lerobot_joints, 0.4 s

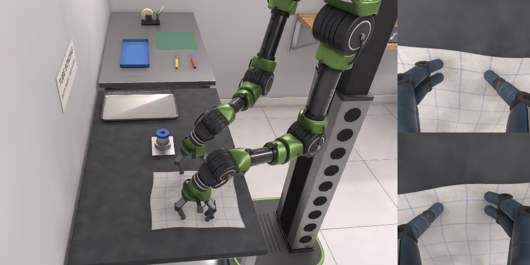R joints -50 17 79 -32 -74 -123, 464 153 28, -2 0 -100, -100 7 2, 61, tips 0 -39 145, 12 38 146, -12 39 146. L joints 24 -3 104 19 -67 150, 479 361 28, -2 0 -100, 100 -7 -2, 60, tips 0 39 145, 12 -38 146, -12 -38 146. Torso joints 709. Base. Camera 616 1111 949, -14 -78 -61, -99 13 5
{"right_j1.pos": -50.2, "right_j2.pos": 17.4, "right_j3.pos": 78.6, "right_j4.pos": -32.4, "right_j5.pos": -73.6, "right_j6.pos": -122.8, "right_grip.pos": 48, "right_thumb_x.pos": 0.0, "right_thumb_y.pos": -39.3, "right_thumb_z.pos": 144.8, "right_index_x.pos": 11.5, "right_index_y.pos": 38.4, "right_index_z.pos": 146.3, "right_middle_x.pos": -11.5, "right_middle_y.pos": 38.5, "right_middle_z.pos": 146.5, "left_j1.pos": 23.6, "left_j2.pos": -3.1, "left_j3.pos": 104.2, "left_j4.pos": 18.6, "left_j5.pos": -66.6, "left_j6.pos": 150.4, "left_grip.pos": 48, "left_thumb_x.pos": 0.0, "left_thumb_y.pos": 39.3, "left_thumb_z.pos": 145.0, "left_index_x.pos": 11.5, "left_index_y.pos": -38.1, "left_index_z.pos": 146.3, "left_middle_x.pos": -11.5, "left_middle_y.pos": -37.7, "left_middle_z.pos": 146.5, "t1.pos": 709.0, "forward.pos": 0.0, "left.pos": 0.0, "turn_left.pos": 0.0}

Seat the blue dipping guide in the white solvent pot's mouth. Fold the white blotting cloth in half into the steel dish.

{"right_j1.pos": -50.2, "right_j2.pos": 17.3, "right_j3.pos": 77.2, "right_j4.pos": -32.4, "right_j5.pos": -71.9, "right_j6.pos": -121.8, "right_grip.pos": 48, "right_thumb_x.pos": 0.0, "right_thumb_y.pos": -39.0, "right_thumb_z.pos": 144.8, "right_index_x.pos": 11.5, "right_index_y.pos": 38.2, "right_index_z.pos": 146.3, "right_middle_x.pos": -11.5, "right_middle_y.pos": 38.7, "right_middle_z.pos": 146.5, "left_j1.pos": 23.6, "left_j2.pos": -3.4, "left_j3.pos": 102.6, "left_j4.pos": 18.9, "left_j5.pos": -64.6, "left_j6.pos": 149.7, "left_grip.pos": 48, "left_thumb_x.pos": 0.0, "left_thumb_y.pos": 39.0, "left_thumb_z.pos": 145.0, "left_index_x.pos": 11.5, "left_index_y.pos": -38.1, "left_index_z.pos": 146.4, "left_middle_x.pos": -11.5, "left_middle_y.pos": -37.4, "left_middle_z.pos": 146.5, "t1.pos": 709.0, "forward.pos": 0.0, "left.pos": 0.0, "turn_left.pos": 0.0}
